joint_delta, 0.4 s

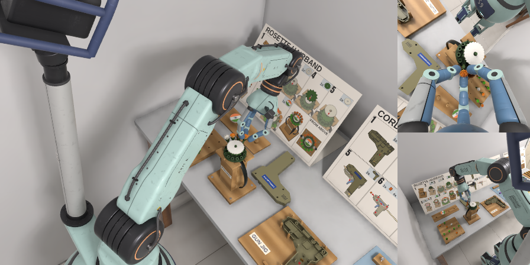R joints -15 35 76 0 94 -98, 420 126 1005, -54 -10 -84, -37 92 12, 14, tips 0 -15 146, 13 8 146, -13 7 146. Torso joints 261. Base. Camera -145 -451 1959, 36 53 -76, 83 -56 0

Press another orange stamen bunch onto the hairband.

R500498511500491499486t500503499i497498499m504498498
